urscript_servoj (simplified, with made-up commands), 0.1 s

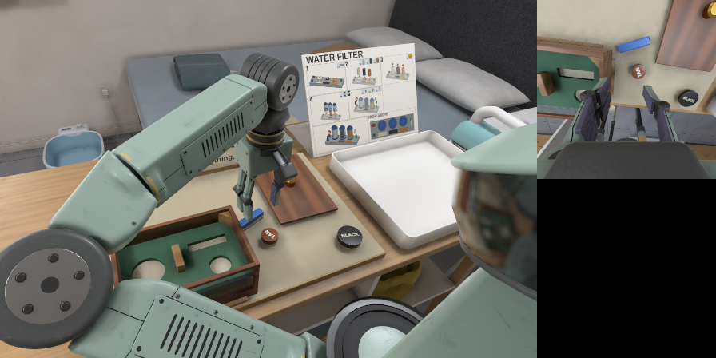R joints -54 114 64 119 56 99 113, 568 -86 999, -1 1 -100, -10 -99 -1, 54. Torso joints 590. Base. Camera 201 199 1458, 59 -48 -65, -59 -81 6
servoj([-0.9460, 1.9978, 1.1168, 2.0784, 0.9706, 1.7258, 1.9640])
rq_move(141)
set_torso([0.590])
set_base([0.000, 0.000, 0.0000])

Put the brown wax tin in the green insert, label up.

servoj([-0.8663, 1.9384, 1.1857, 2.1329, 1.0516, 1.6834, 1.8617])
set_base([0.000, 0.000, -0.0001])
